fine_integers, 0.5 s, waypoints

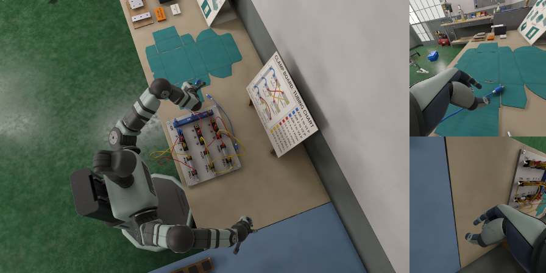R 496 -344 940, 63 -38 -67, -18 78 -60, 13, tips 13 22 105, 13 58 106, 5 36 62, -8 34 56. L 485 473 877, 52 33 -79, 57 -82 3, 13, tips 13 -21 105, 12 -58 105, 5 -37 62, -8 -34 55. Base. Camera 316 -376 2408, 8 33 -94, 94 -33 -4
49648,-34395,94043,-5076,23796,-7279,1273,1268,2166,10466,1300,5763,10562,539,3633,6229,-812,3361,5566,48524,47271,87652,-26845,-8643,-9382,1323,1251,-2133,10504,1226,-5770,10520,536,-3661,6231,-810,-3374,5535,0,0,0

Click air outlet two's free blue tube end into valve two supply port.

49618,-34367,94030,-5023,23738,-7173,1312,1269,2190,10437,1219,5757,10600,536,3616,6151,-810,3427,5596,48873,49009,82331,-25383,-8739,-10492,1359,1201,-2146,10471,1212,-5716,10511,532,-3663,6244,-809,-3373,5543,-76,3,1
